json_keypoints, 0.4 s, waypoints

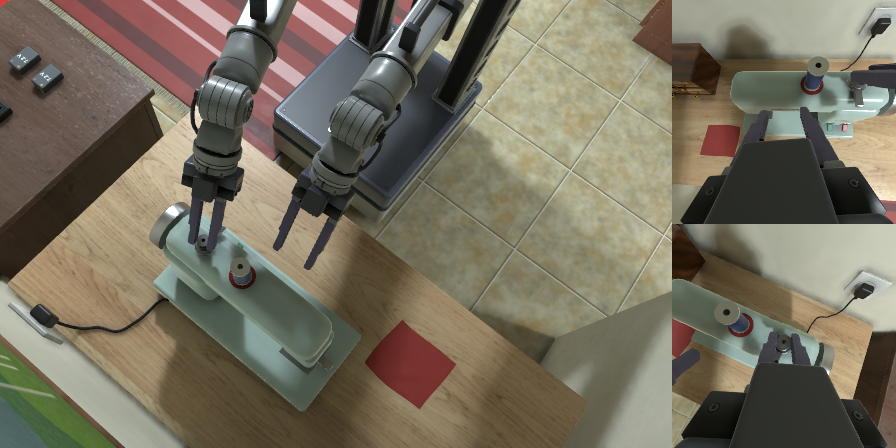R 880 151 287, 55 20 -81, 34 -94 0, 20. L 805 278 294, 63 7 -77, 12 -99 0, 47. Camera 1040 451 1199, -32 -16 -93, -62 78 8
{"right": {"points": [813.8, 127.0, 384.2, 873.0, 169.2, 286.7, 886.5, 131.9, 286.8]}, "left": {"points": [729.2, 269.3, 386.5, 808.8, 245.1, 293.8, 801.1, 311.5, 294.0]}}

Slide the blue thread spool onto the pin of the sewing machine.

{"right": {"points": [813.5, 127.3, 375.7, 876.2, 160.2, 278.2, 882.9, 141.4, 278.3]}, "left": {"points": [729.2, 269.2, 378.3, 808.9, 245.0, 285.6, 801.1, 311.5, 285.8]}}
